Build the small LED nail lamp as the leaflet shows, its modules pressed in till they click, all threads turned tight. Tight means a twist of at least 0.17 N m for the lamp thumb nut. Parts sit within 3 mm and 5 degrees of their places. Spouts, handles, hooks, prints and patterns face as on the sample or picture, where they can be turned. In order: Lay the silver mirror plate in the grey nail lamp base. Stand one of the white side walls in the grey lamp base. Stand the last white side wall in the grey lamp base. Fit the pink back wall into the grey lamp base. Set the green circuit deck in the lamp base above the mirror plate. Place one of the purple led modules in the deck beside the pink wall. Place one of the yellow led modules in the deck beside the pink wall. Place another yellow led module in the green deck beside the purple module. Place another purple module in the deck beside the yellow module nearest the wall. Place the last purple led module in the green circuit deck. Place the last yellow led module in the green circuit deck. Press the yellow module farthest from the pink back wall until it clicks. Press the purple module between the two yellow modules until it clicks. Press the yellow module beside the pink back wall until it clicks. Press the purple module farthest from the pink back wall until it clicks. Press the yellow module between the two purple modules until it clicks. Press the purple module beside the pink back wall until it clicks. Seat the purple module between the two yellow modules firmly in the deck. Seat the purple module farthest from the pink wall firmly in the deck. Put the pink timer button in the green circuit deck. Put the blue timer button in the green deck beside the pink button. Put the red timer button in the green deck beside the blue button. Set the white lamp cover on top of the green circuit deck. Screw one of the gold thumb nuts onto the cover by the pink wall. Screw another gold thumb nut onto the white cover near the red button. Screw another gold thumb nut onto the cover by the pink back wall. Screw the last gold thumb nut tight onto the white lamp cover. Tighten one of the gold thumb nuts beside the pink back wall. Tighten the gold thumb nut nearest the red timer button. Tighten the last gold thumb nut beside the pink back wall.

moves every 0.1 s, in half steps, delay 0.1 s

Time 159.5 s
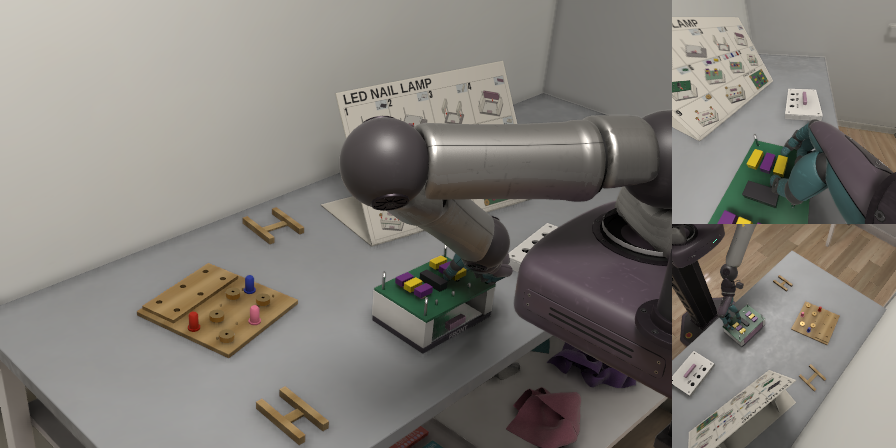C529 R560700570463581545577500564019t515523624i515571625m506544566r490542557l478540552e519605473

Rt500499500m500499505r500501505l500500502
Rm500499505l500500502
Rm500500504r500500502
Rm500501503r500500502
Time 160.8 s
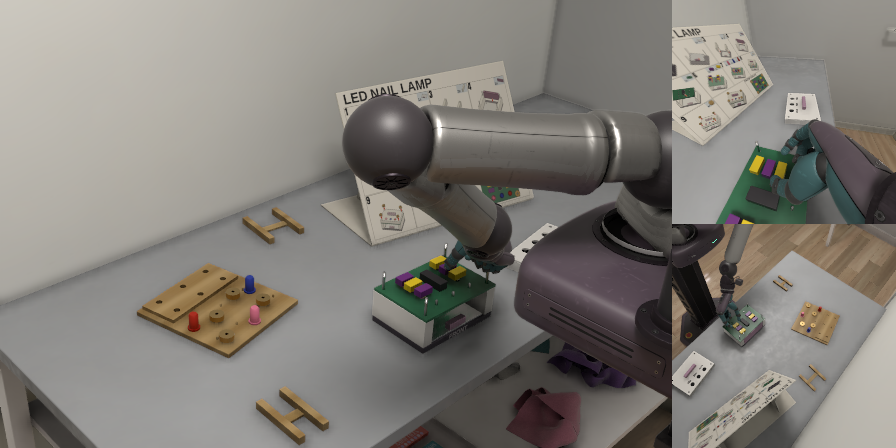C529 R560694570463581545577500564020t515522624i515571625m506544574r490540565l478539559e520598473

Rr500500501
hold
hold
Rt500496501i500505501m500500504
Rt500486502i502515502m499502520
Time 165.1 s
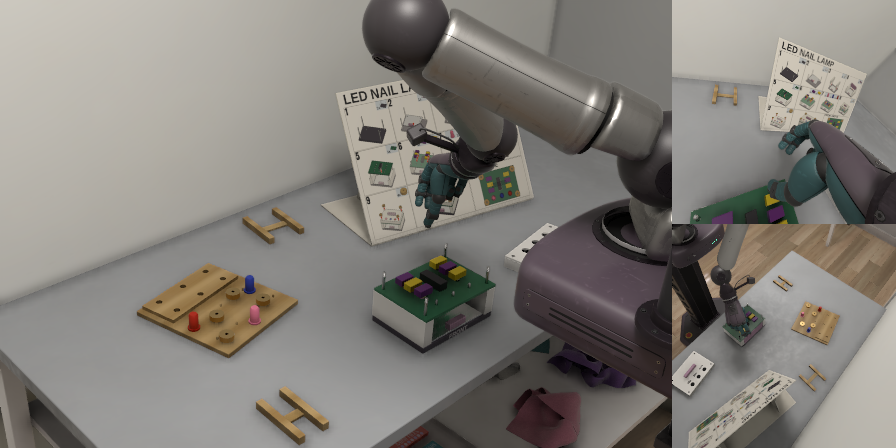C529 R546680585478597503492495600046t515517624i523578626m506577625r490540566l479539560e524576501

R518508480507458482500t499509500i500495500m500495500
R523512475507458484500t500504500i500494500m500495500
R529518470507458484500t500508500i500495500m500495500
R532522467509458486500t500503500i500494500m500495500
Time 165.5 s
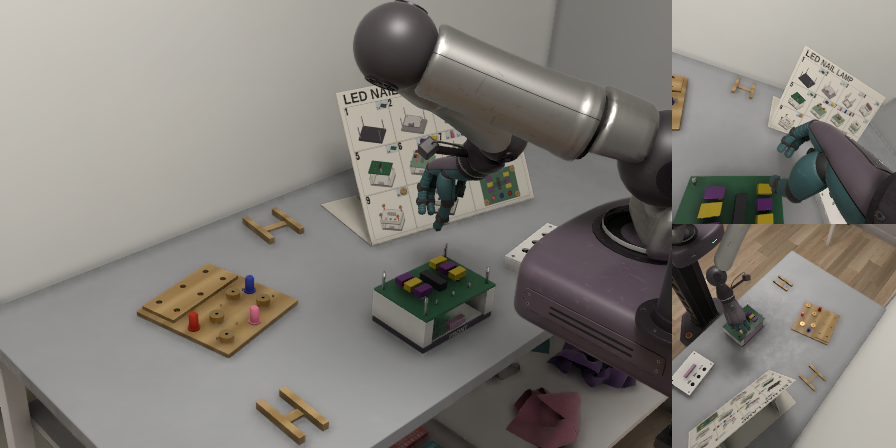C529 R548681582487599502468494595033t515523624i523571626m506571625r490540566l479539560e522582500

R534524465509460486500t500509500i500494500m500495500e484568499
R537528462510462488500t500504500i500494500m500495500
R535530462508466490500t500504500i500494500m500495500
R534530465507472493500t500503500i500494500m500495500
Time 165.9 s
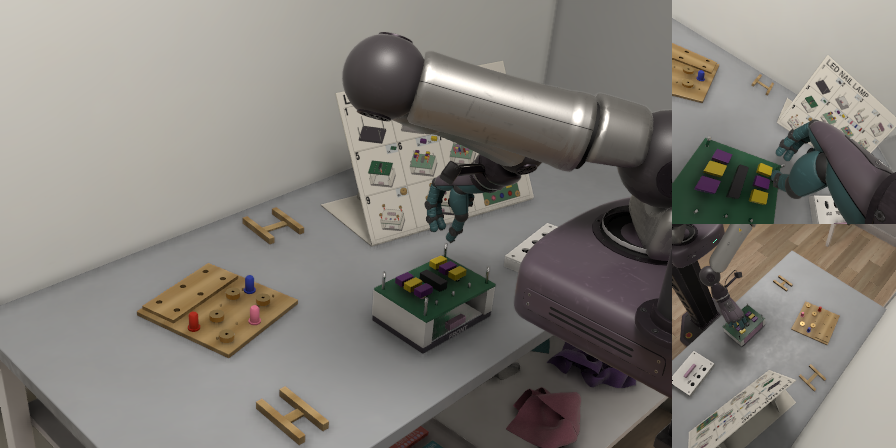C529 R553685576495600505447493585019t515530624i523564626m506565625r490540566l479539560e519592500

R529530472505478495500t500504500i500494500m500495500
R524526479505484495500t500504500i500494500m500495500
R517522484t500504500i500494500m500495500
R511514492502494498500t500504500i500494500m500495500
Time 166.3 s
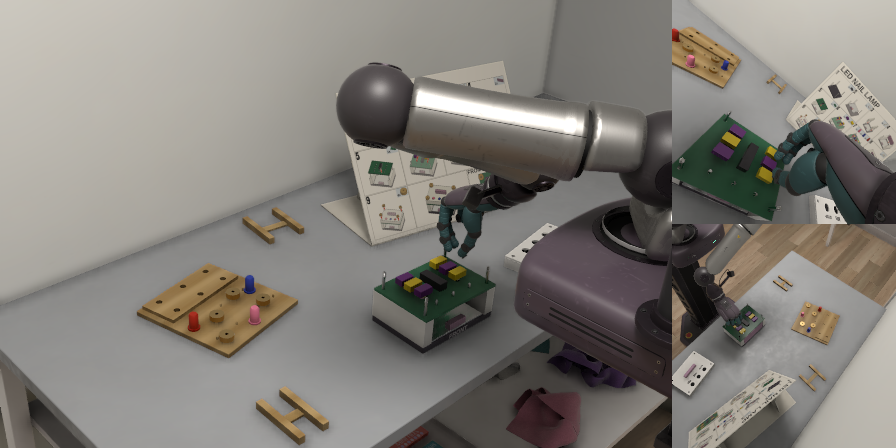C529 R558690571498600508436493576009t515534624i523557626m506559625r490540566l479539560e518601502

Rt500505500i500495500m500495500
Rt500505500m500495500
Rt500505500i500498499
R502500500t500502499m500499499
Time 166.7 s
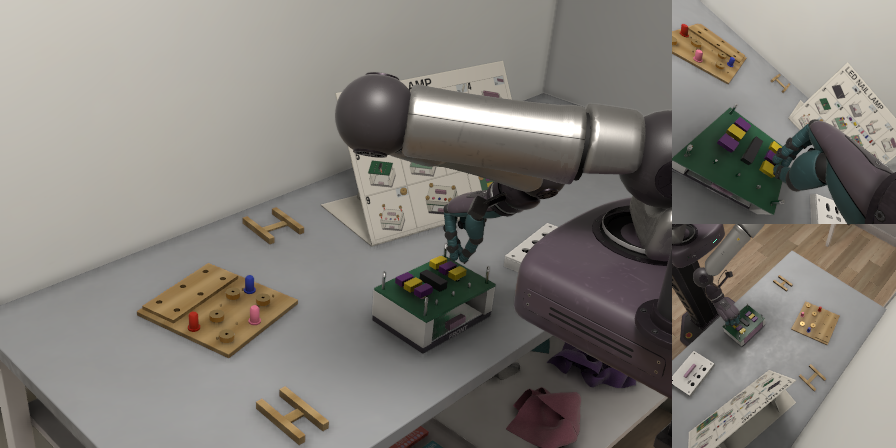C529 R559691570499600509434493574000t516539624i524551626m506553626r490540566l479539560e517603502

Rt500505498i500497498m500497498r500500499l500500499e499506496
Rt501509497i499495498m500495498r500500497l500500497
Rt501512496i498494498m500494498
Rt500503500i499498500m500499500r500500497l501500497
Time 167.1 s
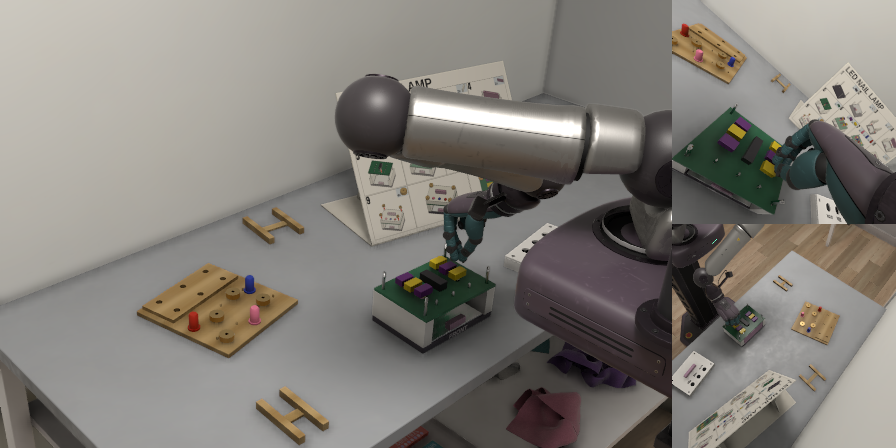C529 R559692570499600508433493574000t515542624i524550625m506550625r491540565l479539559e517604502

R502506500t500502499r500500497l501500497
R502518500
R502526500t500503499r499501498l500501499
R502528502
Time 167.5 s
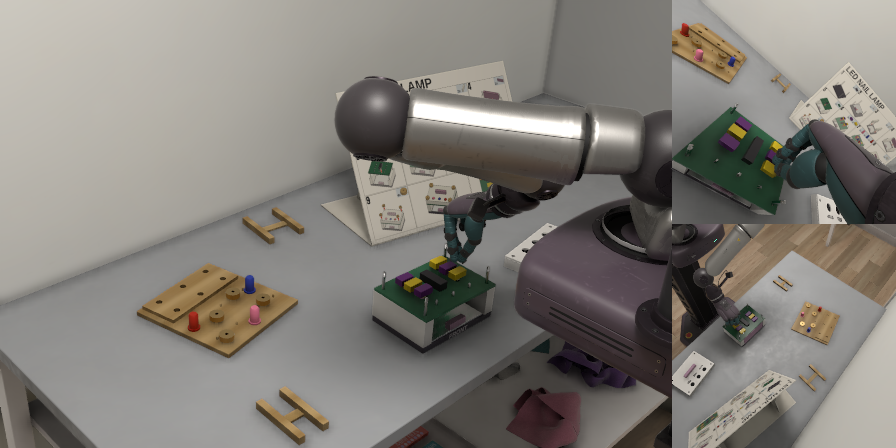C529 R559692570499600508433493574000t515541624i524550626m506550625r491540562l479539555e517605502

R504522501
R504518499r500501500
R504514499500500502500
R502514500
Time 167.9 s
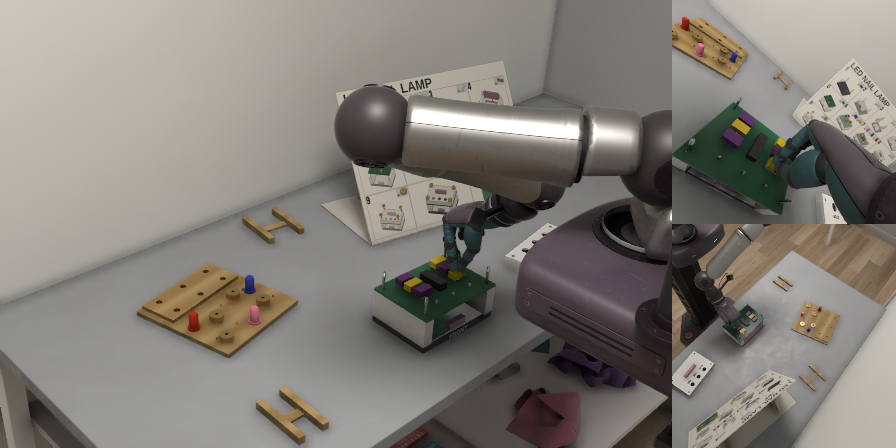C529 R559696570499600508433493574000t515541624i524550626m506550625r490541561l479540555e517607503

R504516499t500505498i499497499m500498499e498518502
R504520499t501510496i498492497m500496498r500500499l500500499e497520496
R504524499t501512496i498491497m499495498r500501498l500501498
R504526499m499495498r500501497
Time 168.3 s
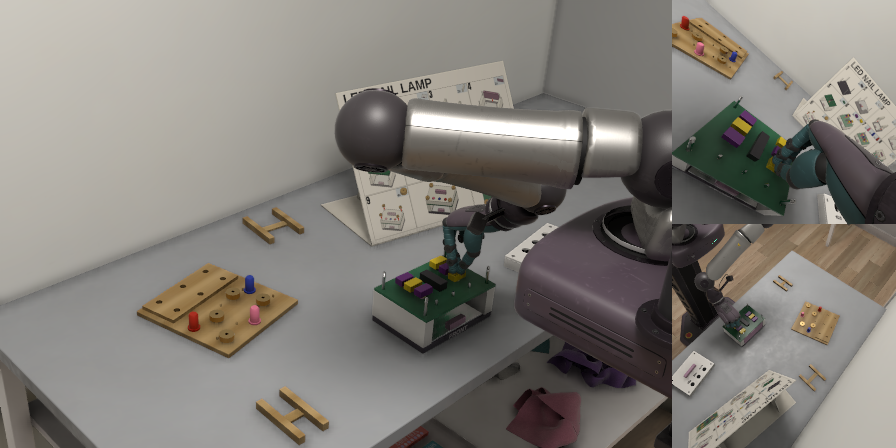C529 R559698571498600509434492574000t515541624i524550626m506550625r490541561l479540555e517609504

R504528497l500501498
R504528497r500501497l500501498
R502532498
hold
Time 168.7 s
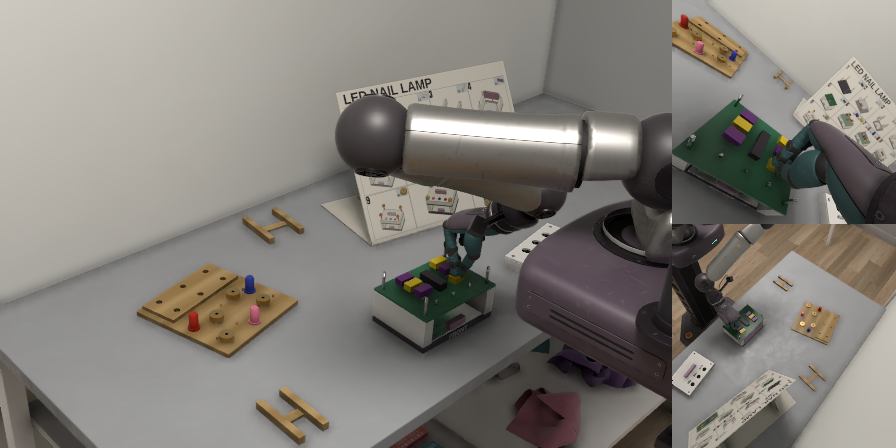C529 R559699571497600509434491575000t515541624i524547625m506548624r490542558l478541552e517611504

hold
hold
R502506498
R502484500
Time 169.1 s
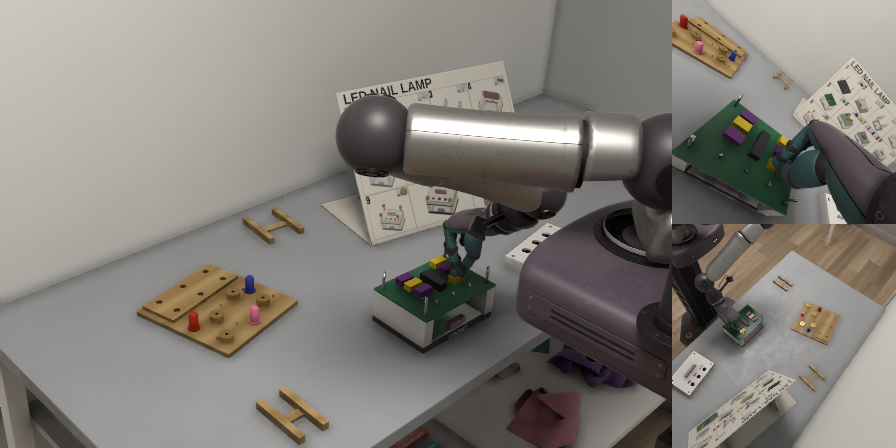C529 R559699571497599510434491575000t515541624i524547625m506549624r490543556l478542551e517610504

R494472509e498476490
R484466520
R480480522t501507498i499500500m500498499r499500501l500500501
R482500522r500499502l501499502
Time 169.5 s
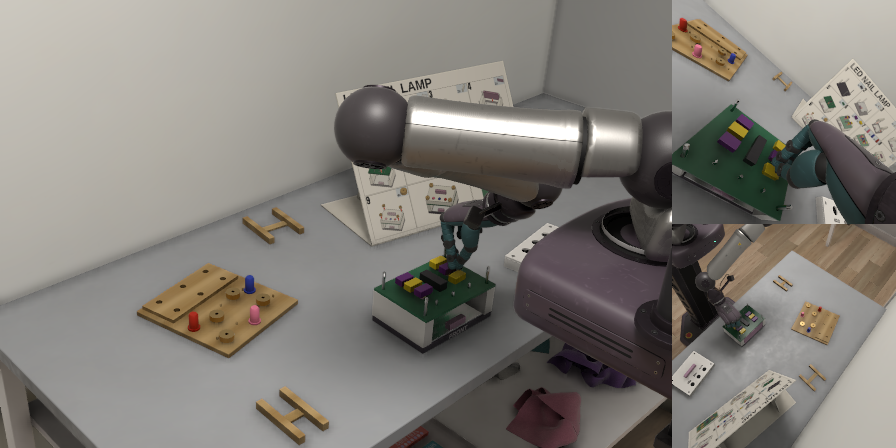C529 R557696572498600508434492574000t514542624i524547624m506549625r490543556l478542551e517607503

R491512514r500499503
R496514509t501509497i499498499
R500514502m500497498r499500500
R502514500i499495498r500501498l500501499
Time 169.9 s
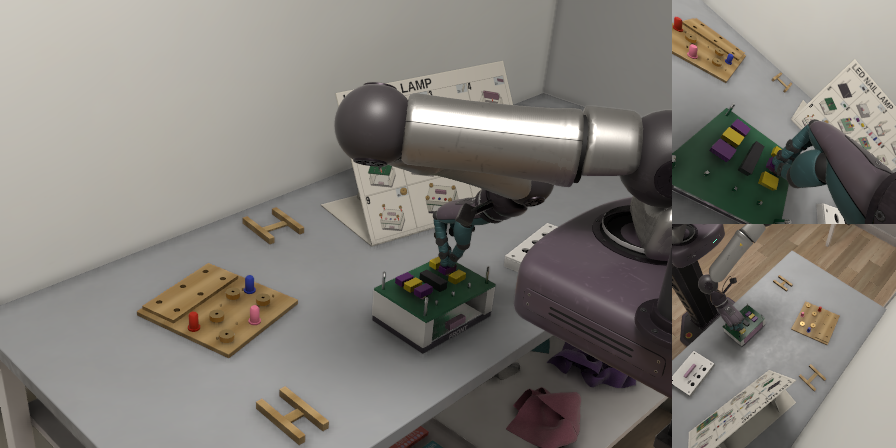C529 R555697575498600508434493574000t514542624i523548625m506549625r490542559l479541553e517607504

R504516499t501507498m500497499r500501499l500500499
R504520499t502508497i499495498m500497499
R502524500t502506498i500498500m500499500
R502528498i500501500r500499502l500499502
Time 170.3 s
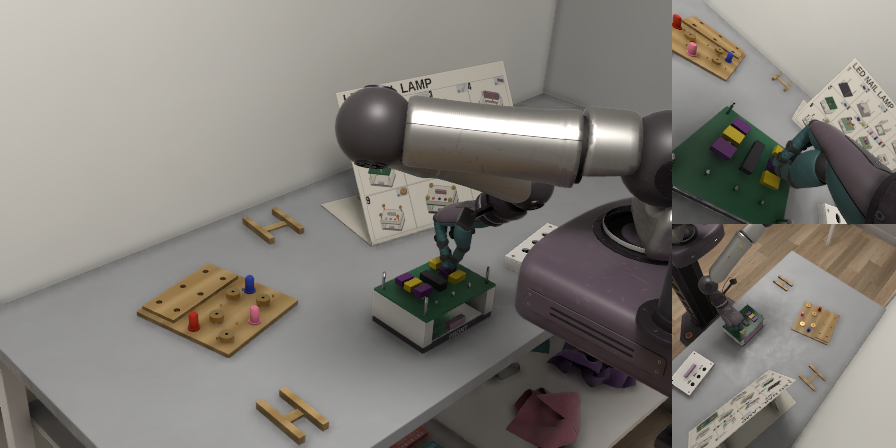C529 R556698575498600509434492574000t514540625i523546624m506548624r490542558l478541552e517608504

R502528498t502509497m500498499
R504530497t502513496i499498499m500496498r500500501l500500501
R504532497i498493498r500501498l500501499
Rl501501498e500526498
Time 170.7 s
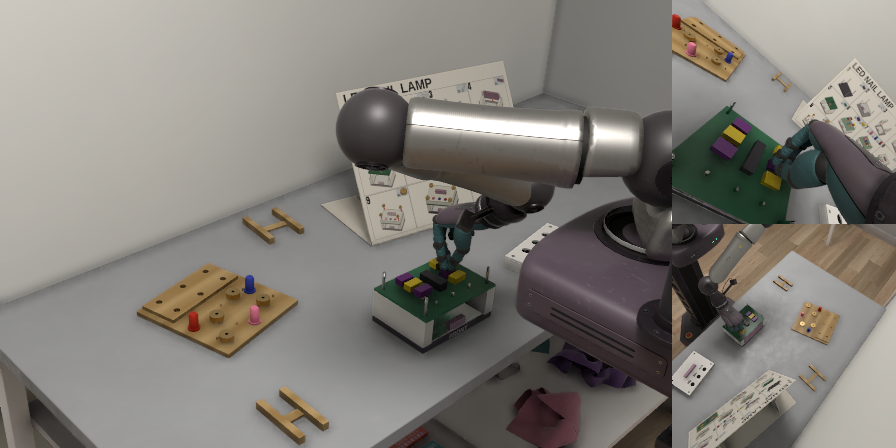C529 R555699575497599510434491574000t514541624i523548625m506549624r490542560l478540554e517609505

Rr500501497
Rl500501498
hold
hold
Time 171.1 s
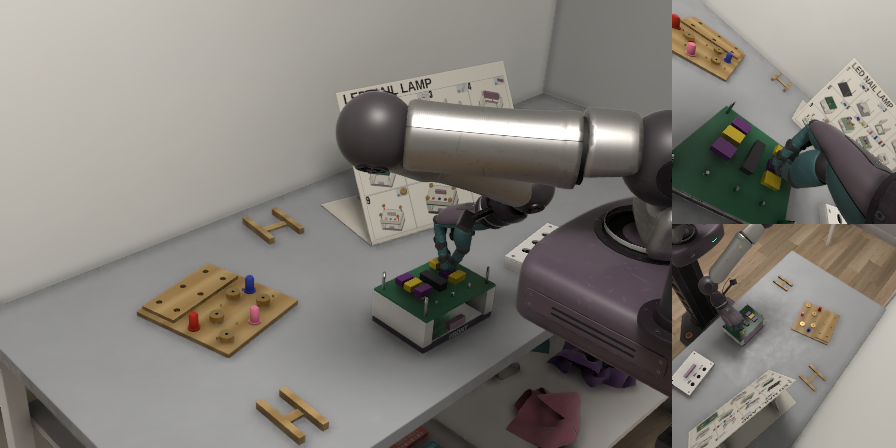C529 R555699575497599510434491575000t514541624i523547625m507549624r490543556l478542551e517609504

R504506497
R502484498
R493472507
R484468520e501472494
R480480524t501505498i499500499m499499499l501499501
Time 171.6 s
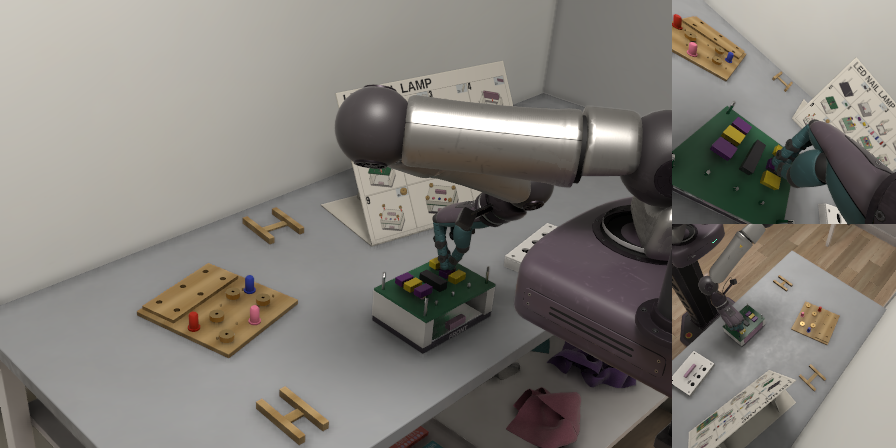C529 R555698575498600508434492574000t515542624i524547625m507549625r490543556l478542551e517607504

R482500522r500499503l501499503
R489512515t501508497i499498499m499497498l501499503
R495514507t502512495i498495498m500495497r499499501l500500501
R500514502t502511496r499500498l500500499
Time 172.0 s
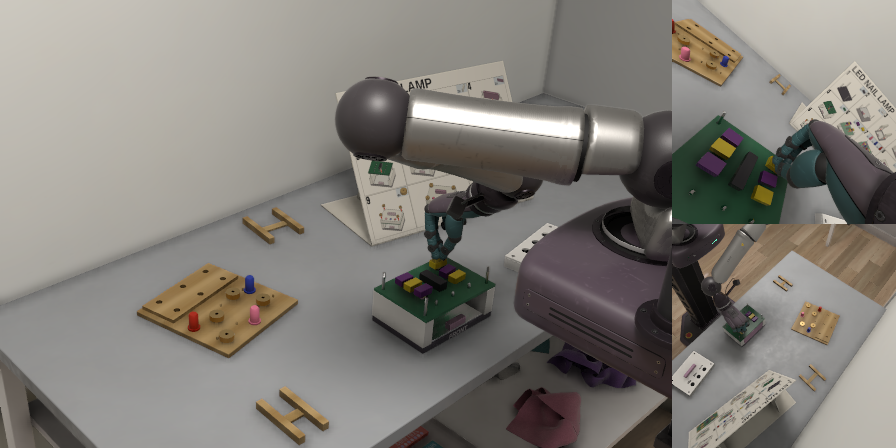C529 R552696578498600508434493574000t515543624i524550625m506550625r490542559l479541553e518605504

R504514499t501507498i498493498m500496499l500501498
R504518499t501504499i499494498m500497499r500501499
R504522499t501506498r500500501l501500501
R502526500
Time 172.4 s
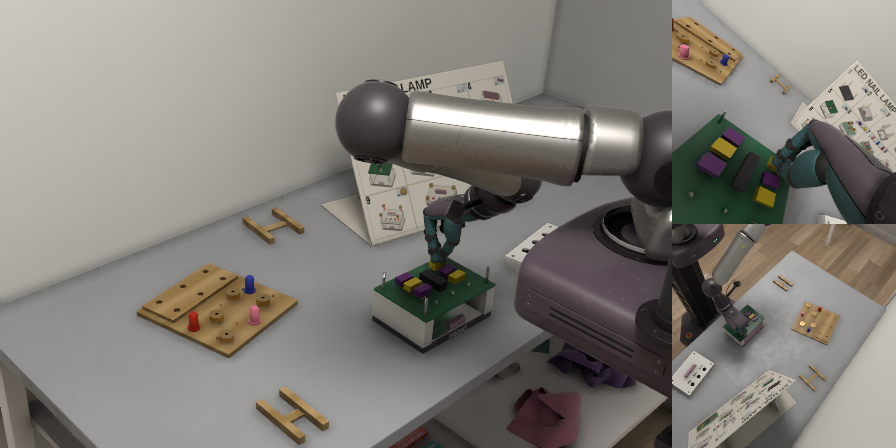C529 R552698579498600509434492574000t515542624i523547625m506549625r490542557l478542552e518606504

R502526500t501505498i500502500m499500500r500499503l501499503
R502526500t501507498m500499500r500499503
R504530497t502509497i499500500m500498499
Rt502512496i499499499m500497499r500500499l500500499
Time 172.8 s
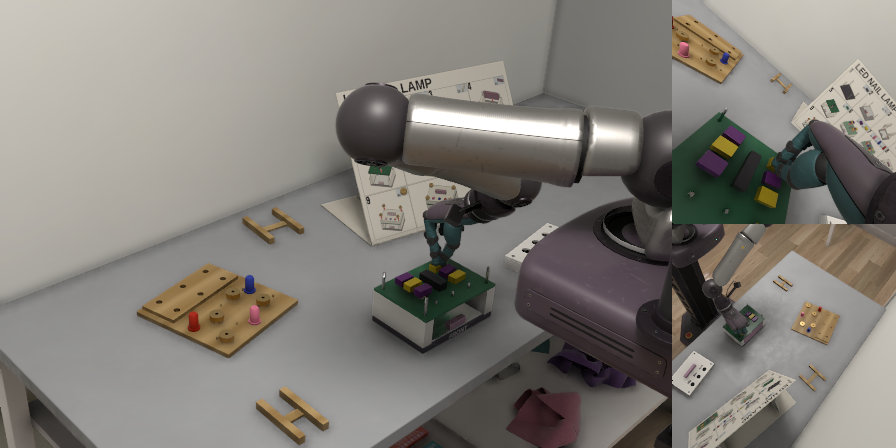C529 R552699579498600509434492574000t514541624i523546624m506548624r490541560l479541554e518607505

Rr500501497l500500498
R504530499t503513496i499496499m499496499
Ri499495498r500501497l500501498
hold
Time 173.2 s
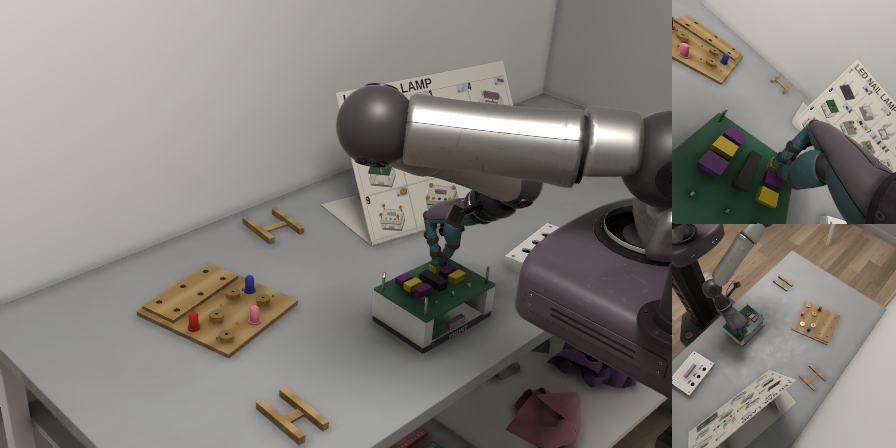C529 R552699579497600509434491574000t513541624i523546624m506548624r490542558l478541553e518608505

hold
R504510497
R503490495e498490488
R500476490e498482478
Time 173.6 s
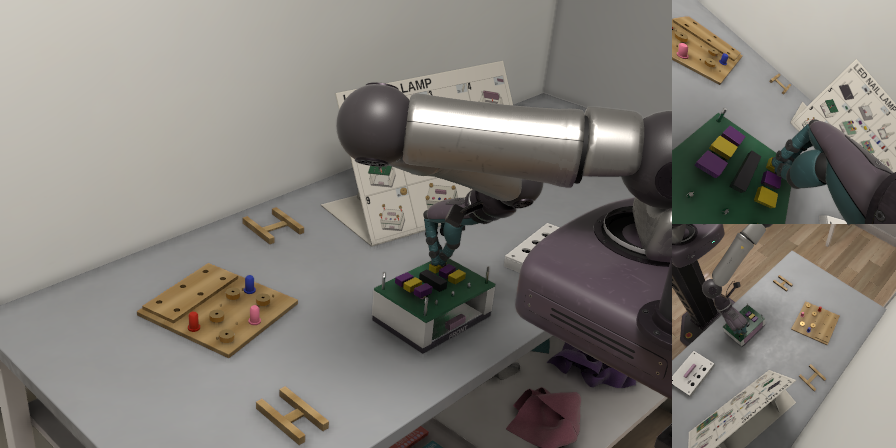C529 R552699579497600509434491575000t514541624i524546624m505548624r490542557l478542552e518607506

R494464479m500496498r500501499l500500499
R488468460t501504499i499501500m501499500r500500501l501499501
R482480442r500499503l501499503
R476494429t501507497i499499499m500498498r500498504e500478420
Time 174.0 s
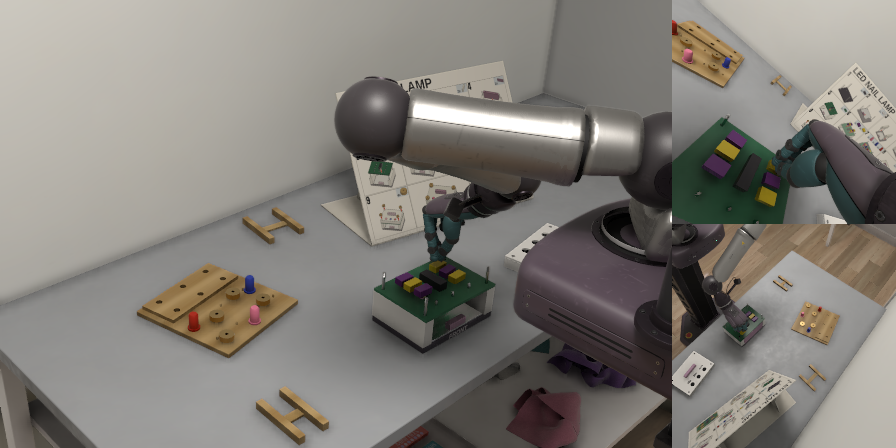C529 R551695576498600509434492574000t515542624i524548625m506549625r490543556l478541551e517604501

R472498424t501507497i499497499r500499502e503478412
R472500424t501509497m499497498e506480407
R475502427t501511496i498495498m500495498r500501498l500500498
R483508444t500503499i499498499m500499499r500501497
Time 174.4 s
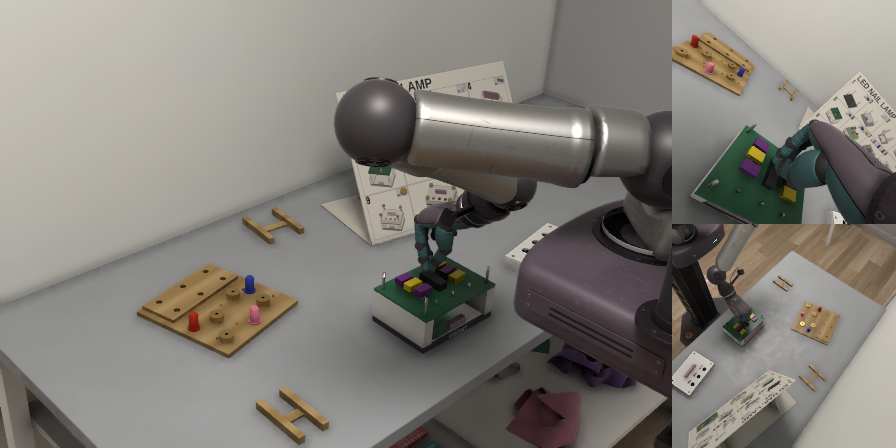C529 R546694565498600509434492574000t515543624i524550625m506550625r490541560l479540554e517600488

R489514464m500499499r500501498
R496518480r500500501l500500501
R498516492t501503499i500499500m500499500
R501516496r500499502
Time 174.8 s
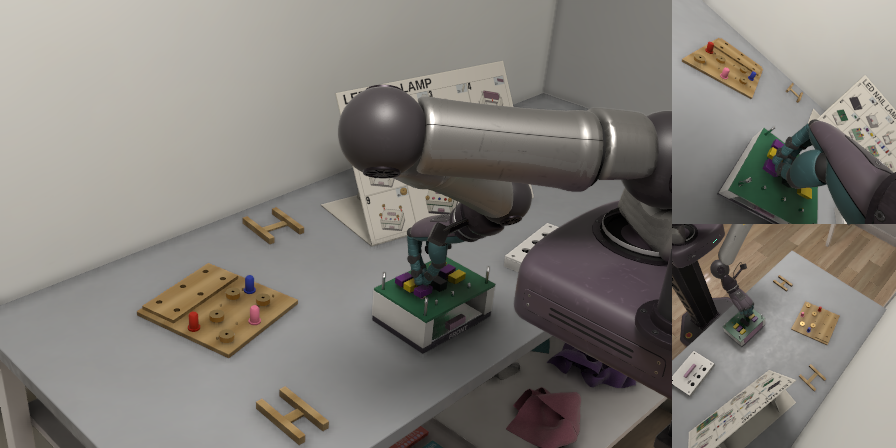C529 R543696557498600509434492574000t515542624i524550625m506550625r490542558l478540553e518599479

R502514500l501500501
R502518500t501505498i499497498m500498499r500500501
R502522500t501510497i498495498m500495498
R504526499t501512496i498494498r499501498l500501498
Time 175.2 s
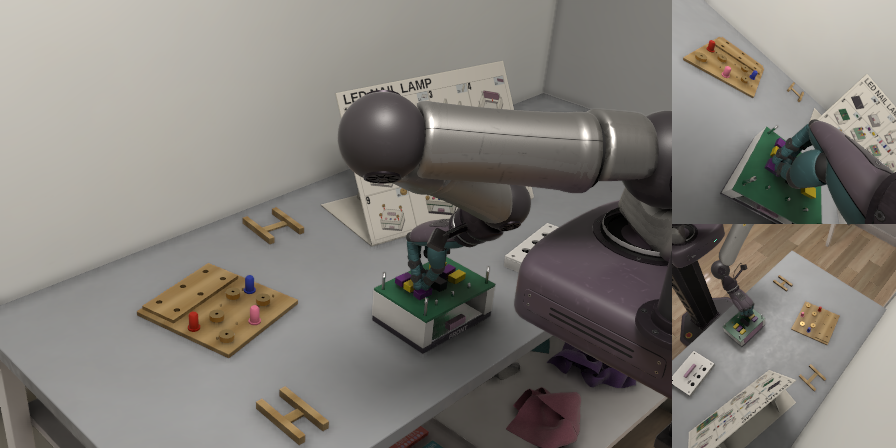C529 R543697557498600509434492574000t515542624i524550626m506550625r490541560l479540554e518600479

R504530499i498494498
R504532499r500501497
R502534500t500506498i498495498m499497499r500501498l500500499e497536496
R502532498t501507498m499496498e500534498
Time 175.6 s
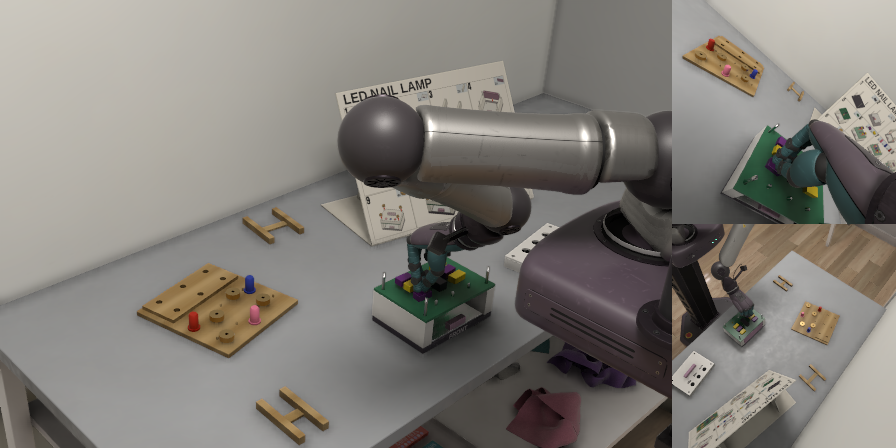C529 R543699557497600509434491575000t515545623i524551626m507550625r490542558l478541553e518601479

hold
Rt501508497i498493497m499495497
hold
hold
